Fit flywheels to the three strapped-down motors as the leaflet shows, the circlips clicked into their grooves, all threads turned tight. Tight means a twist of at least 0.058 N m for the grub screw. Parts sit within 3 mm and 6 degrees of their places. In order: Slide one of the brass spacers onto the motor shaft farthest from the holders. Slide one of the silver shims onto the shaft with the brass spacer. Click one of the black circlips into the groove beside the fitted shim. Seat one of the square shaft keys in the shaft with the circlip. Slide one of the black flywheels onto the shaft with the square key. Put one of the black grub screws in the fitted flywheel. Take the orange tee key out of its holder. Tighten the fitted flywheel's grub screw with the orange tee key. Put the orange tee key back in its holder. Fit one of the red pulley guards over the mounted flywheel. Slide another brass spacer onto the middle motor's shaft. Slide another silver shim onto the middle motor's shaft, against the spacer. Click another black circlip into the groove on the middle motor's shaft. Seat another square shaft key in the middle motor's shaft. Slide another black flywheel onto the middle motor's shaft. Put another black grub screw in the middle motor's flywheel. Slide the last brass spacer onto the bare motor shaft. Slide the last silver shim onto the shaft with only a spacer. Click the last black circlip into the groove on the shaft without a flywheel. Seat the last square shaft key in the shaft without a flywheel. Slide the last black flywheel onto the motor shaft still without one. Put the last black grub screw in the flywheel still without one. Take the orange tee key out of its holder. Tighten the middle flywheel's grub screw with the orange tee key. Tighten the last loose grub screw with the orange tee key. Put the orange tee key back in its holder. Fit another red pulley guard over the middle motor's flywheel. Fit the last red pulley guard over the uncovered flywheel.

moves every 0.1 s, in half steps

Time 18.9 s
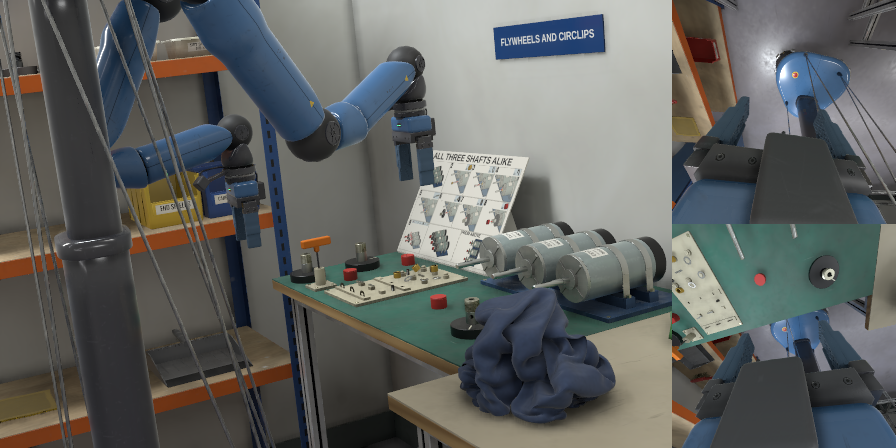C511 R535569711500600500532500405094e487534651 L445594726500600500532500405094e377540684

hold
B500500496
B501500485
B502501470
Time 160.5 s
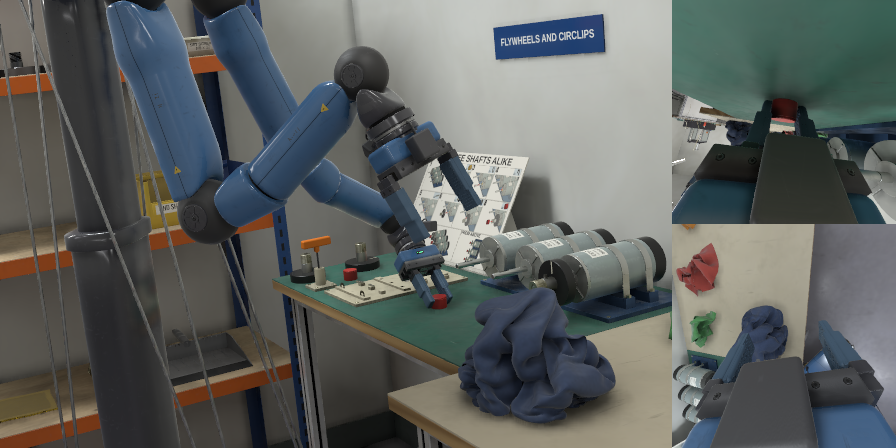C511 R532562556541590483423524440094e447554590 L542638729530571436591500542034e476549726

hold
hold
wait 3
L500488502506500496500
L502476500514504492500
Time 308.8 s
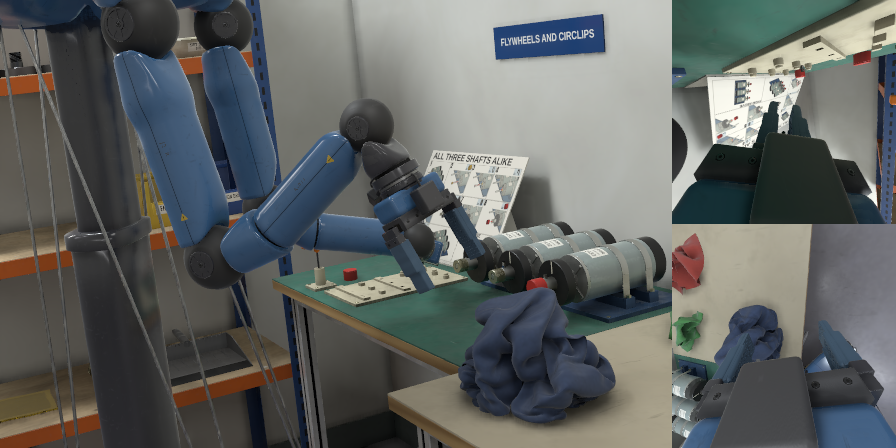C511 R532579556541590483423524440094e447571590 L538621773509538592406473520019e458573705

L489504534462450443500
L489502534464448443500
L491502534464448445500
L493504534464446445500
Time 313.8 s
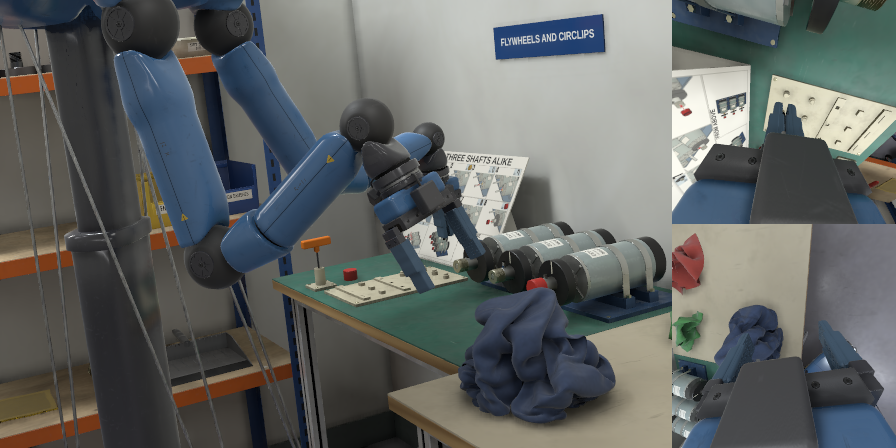C511 R532579556541590483423524440094e447571590 L555612777509599507408511462006e484563728

L524470429504586506500
L520472427504588506500
L518474425504588506500
L513474422504588506500
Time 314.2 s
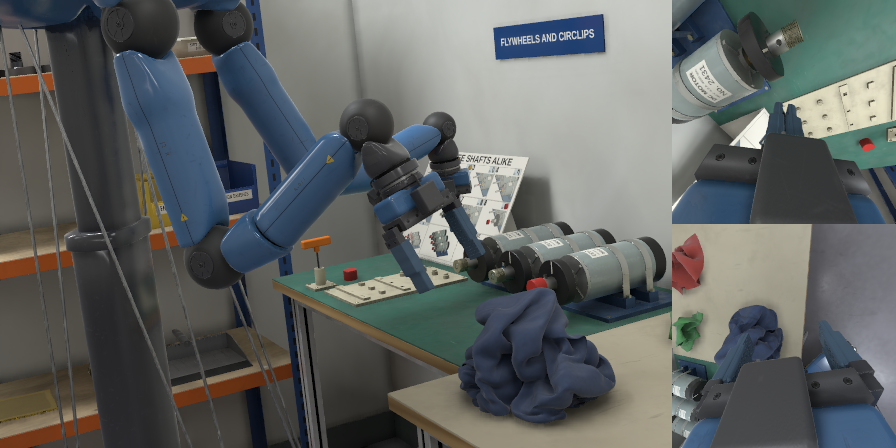C511 R532579556541590483423524440094e447571590 L559606760508600504405507529006e484564722

L507476416504586506500
L501486416502576506500
L497498424500564508500
L496514450496544510500
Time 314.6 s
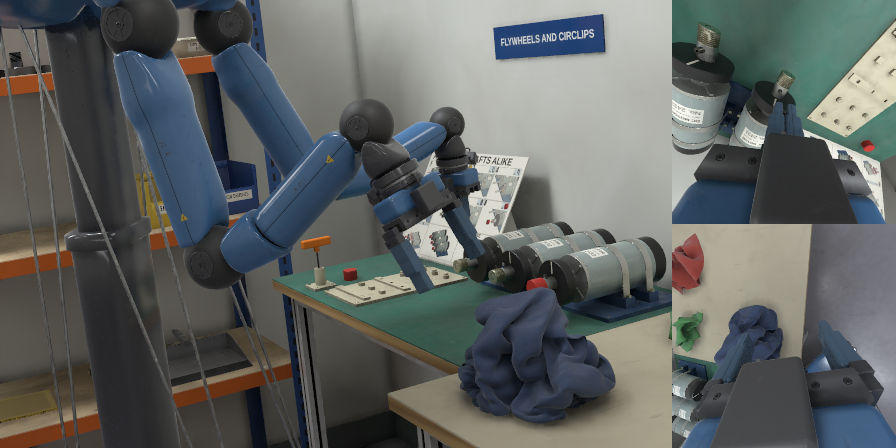C511 R532579556541590483423524440094e447571590 L559604742505600502433501575006e484565716

L495526474494526512500
L496524492496512508500
L498516500
L500510500
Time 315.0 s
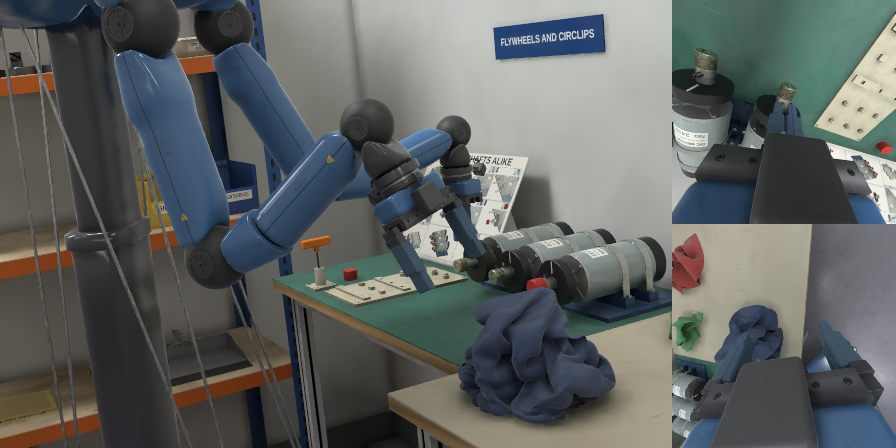C511 R532579556541590483423524440094e447571590 L559608741500600500440500580006e484565716

hold
L500500500
hold
hold
L500500500
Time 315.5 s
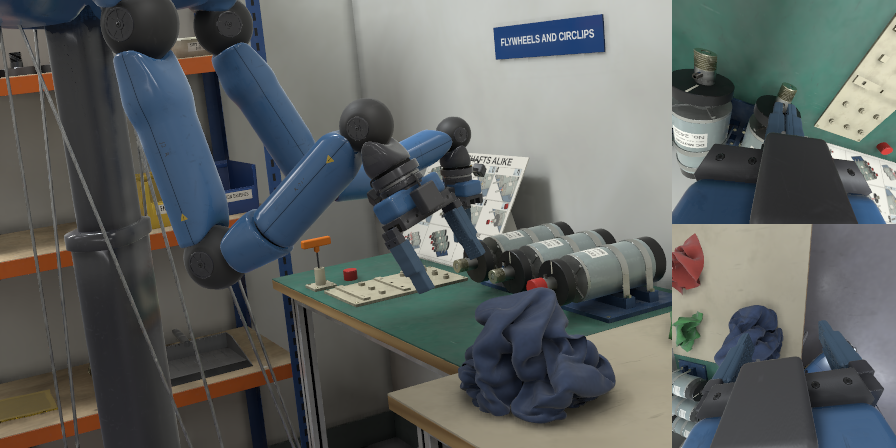C511 R532579556541590483423524440094e447571590 L559609740500600500440500580006e484565715

hold
hold
L498514500
L498528500
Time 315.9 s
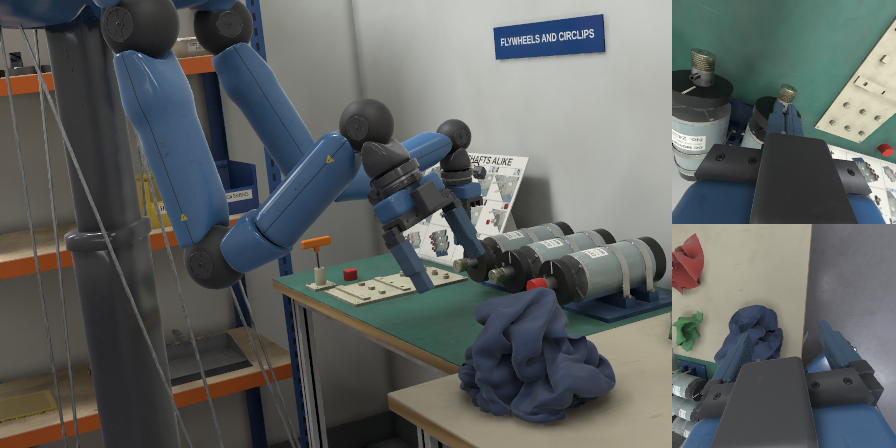C511 R532579556541590483423524440094e447571590 L559611740500600500440500580006e484565715

L500528500
L500522500
L500516500
L498514500
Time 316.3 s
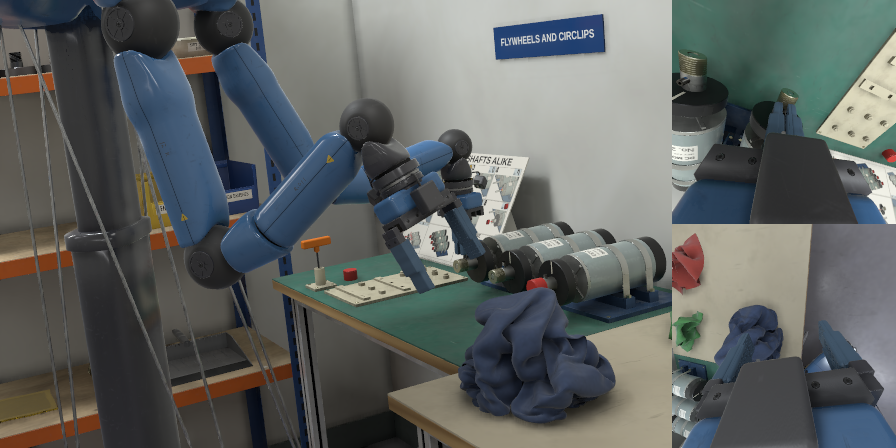C511 R532579556541590483423524440094e447571590 L559616740500600500440500580006e483566715

L498510500
L498508500
L498510500
hold
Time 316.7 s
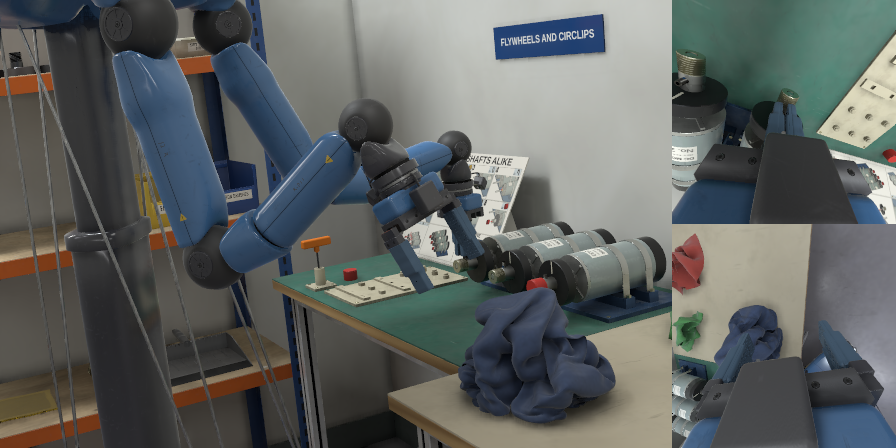C511 R532579556541590484423524440094e447571590 L559616741501600500440500580006e483566715

hold
L498498500
L498484500
L498470500
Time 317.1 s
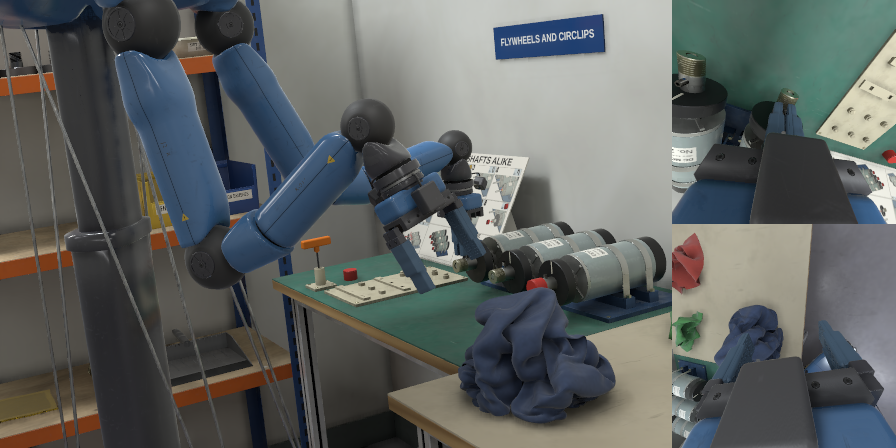C511 R533579556540590483423523440094e447571590 L558616741499600499440500580006e483566715

L500458500
L500456500
L494480496
hold
